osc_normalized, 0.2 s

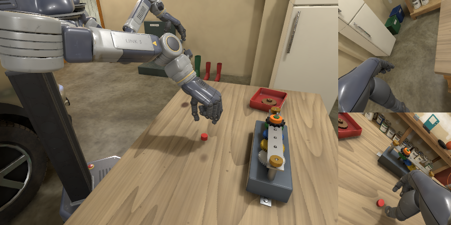R 429 -463 81, 1 -1 -100, 74 -67 2, 25, tips 15 17 125, 15 71 126, 6 43 74, -10 40 66, -22 39 59. L 541 133 187, 0 0 -100, -100 0 0, 96, tips 15 12 123, 21 -106 124, 4 -106 125, -13 -107 122, -28 -104 102. Base. Camera 174 -912 429, 25 81 -53, 95 -32 -5

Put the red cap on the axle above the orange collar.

[-0.012, 0.011, -0.090, 0.000, 0.000, 0.000, 0.54, 0.000, -0.013, -0.003, 0.005, -0.037, -0.009, 0.000, 0.000, 0.000, 0.000, 0.000, 0.000, 0.000, 0.000, 0.000, 0.002, -0.001, -0.001, 0.000, 0.000, 0.000, -1.00, 0.000, 0.000, 0.000, 0.000, 0.000, 0.000, 0.000, 0.000, 0.000, 0.000, 0.000, 0.000, 0.000, 0.000, 0.000, 0.000, 0.000, 0.000]
